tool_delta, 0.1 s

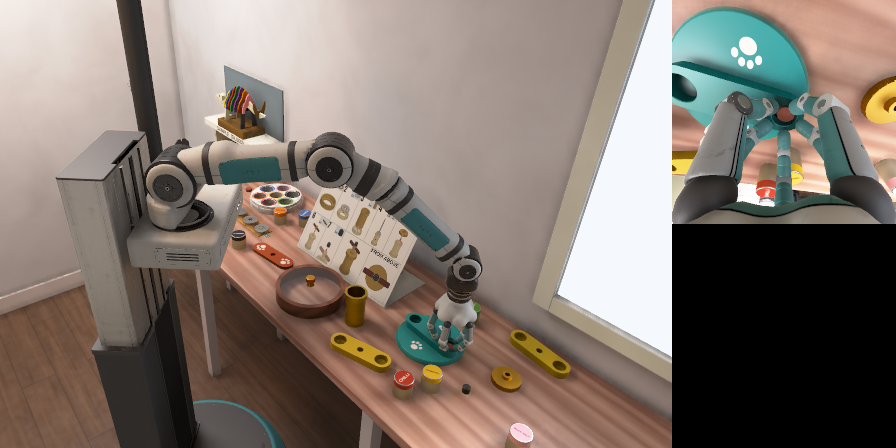R 334 952 991, 0 100 0, 2 0 -100, 32, tips 0 -25 146, 23 -8 146, 14 19 146, -14 19 146, -23 -7 146. Base. Camera 1004, 2 52 85, 100 -4 0

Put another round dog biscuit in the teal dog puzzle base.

R500501492500500500509t500496500i505499500m502503500r497503500l494498500
